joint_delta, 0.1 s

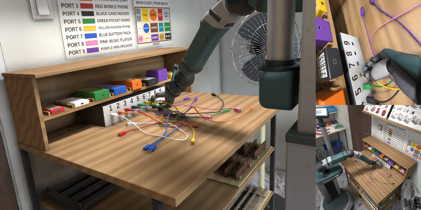R joints -77 73 67 -11 138, 230 779 827, -19 97 -15, 55 -2 -84, 0, tips 17 40 124, 23 52 124, 6 56 125. Torso joints 645. Base. Camera -684 9 1117, 75 61 -25, 61 -79 -8

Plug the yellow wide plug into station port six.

R499503494502501500t500518492i498492497m500489495 B500500500
